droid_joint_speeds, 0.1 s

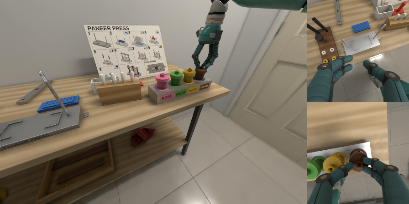R joints 53 66 -32 76 73 -97 113, 508 -457 116, 2 -2 -100, -15 -99 1, 22, tips 0 -20 145, 12 20 146, -12 19 146. L joints 66 84 -43 126 -95 77 -54, 437 250 234, 37 -16 -91, -40 -92 -1, 24, tips 0 21 145, 12 -20 147, -12 -20 146. Torso joints 483. Base. Head -27 36. Camera 186 -40 254, 72 -37 -59, -46 -89 0

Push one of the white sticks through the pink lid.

[0.05, 0.01, 0.01, 0.00, 0.01, -0.05, 0.01, 0.80, 0.000, 0.000, 0.000, 0.000, 0.000, 0.000, 0.000, 0.000, 0.000, 0.00, 0.00, 0.00, 0.00, 0.00, 0.00, 0.00, 0.81, 0.000, 0.000, 0.000, 0.000, 0.000, 0.000, 0.000, 0.000, 0.000, 0.000, 0.000, 0.000, 0.00, 0.00, 0.00]
